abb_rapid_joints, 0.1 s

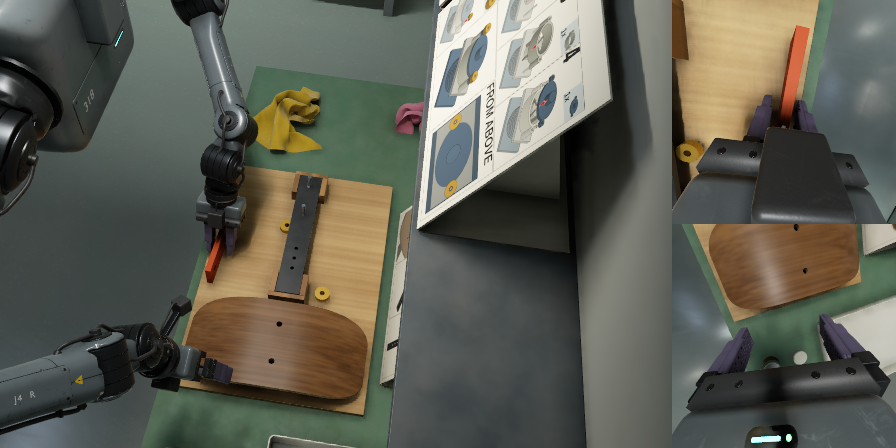R joints -16 80 -40 129 -19 -29 -168, 262 -287 174, 31 27 -91, 95 -11 29, 94. L joints 9 36 -69 100 -37 -42 14, 203 58 30, -1 -34 -94, -100 5 0, 34. Torso joints 690. Base. Camera 516 -752 1349, -5 57 -82, 99 15 5
T_ROB_R: MoveAbsJ [-15.6,79.8,-40.3,128.6,-19.2,-29.4,-167.5], vmax, fine, tool0;
T_ROB_R: g_MoveTo 94.0;
T_ROB_L: MoveAbsJ [9.0,35.9,-68.7,100.1,-36.8,-41.8,14.0], vmax, fine, tool0;
T_ROB_L: g_MoveTo 33.9;
Set_torso [689.7];
Set_base [0.0,0.0,0.0];

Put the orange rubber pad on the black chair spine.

T_ROB_L: MoveAbsJ [9.0,36.3,-68.3,101.1,-37.7,-42.1,14.8], vmax, fine, tool0;
Set_base [0.2,0.0,0.0];
